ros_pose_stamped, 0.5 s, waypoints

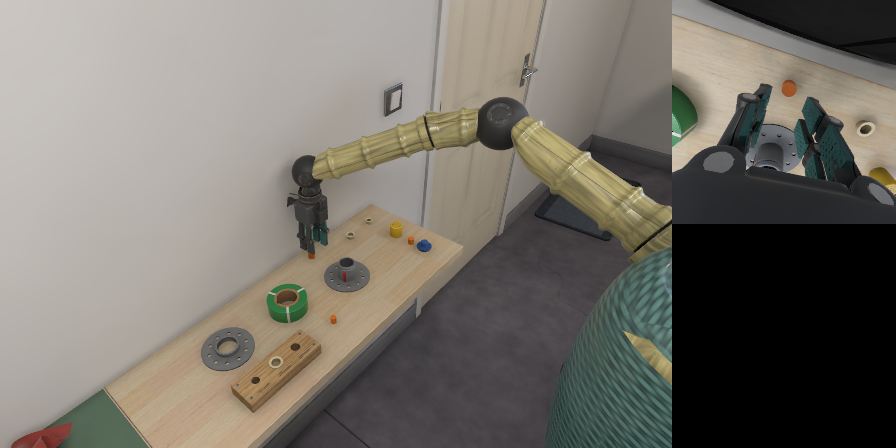R 917 67 70, 0 1 -100, 15 -99 -1, 40. Camera 25 653 919, 64 -48 -60, -62 -78 -4
pose: {position: {x: 0.9166, y: 0.0666, z: 0.0695}, orientation: {x: -0.997, y: -0.076, z: 0.000, w: 0.005}}
gripper: {position: 0.0401}

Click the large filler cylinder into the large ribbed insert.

pose: {position: {x: 0.9183, y: 0.0653, z: 0.0632}, orientation: {x: -0.997, y: -0.077, z: -0.001, w: 0.003}}
